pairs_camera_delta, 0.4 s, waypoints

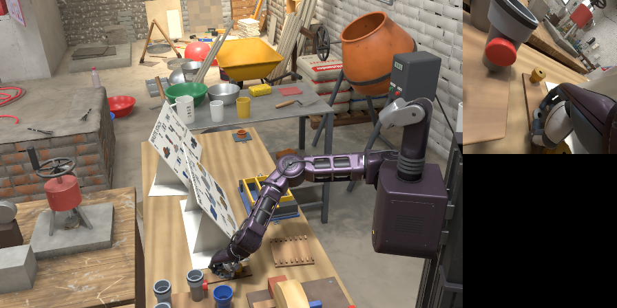R -29 395 1420, 5 88 48, -87 -19 45, 10, tips 14 23 91, 15 54 91, 6 36 57, -8 34 51, -17 33 46. Base. Camera 1031, -6 -88 -48

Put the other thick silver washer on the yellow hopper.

position x=+0 y=-2 z=-1 rotation rx=-0.3 ry=+0.2 rz=-0.4 grip=-10 thumb thumb_x=+0 thumb_y=+4 thumb_z=-1 index index_x=+1 index_y=-6 index_z=-2 middle middle_x=+0 middle_y=+1 middle_z=-4 ring ring_x=+0 ring_y=+1 ring_z=-4 little little_x=+0 little_y=+1 little_z=-3 | base forward=+0 left=+0 turn_left=+0.0
